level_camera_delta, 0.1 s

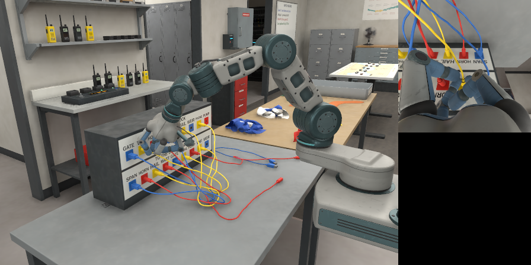R -161 387 963, -43 86 29, -90 -36 -25, 19, tips 0 -25 127, -23 0 98, 0 14 152, -23 0 155. Base. Camera 571, -1 31 95, 100 2 0

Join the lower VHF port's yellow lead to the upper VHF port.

R500500501500500500510t500500500i500500500m500513501r491500500
